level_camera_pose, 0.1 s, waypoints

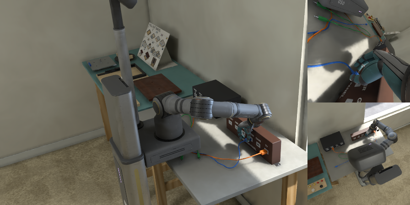R 323 1011 1474, 5 100 3, -54 0 84, 23, tips 12 22 105, 20 57 105, 5 58 106. Base. Camera 1080, -5 46 89, 99 12 0
R581753618505600503446500584023t500500500i500500500m500500500 B500500500

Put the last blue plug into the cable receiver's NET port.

R568746633504600504432500573028t500497500i500503500m500502500
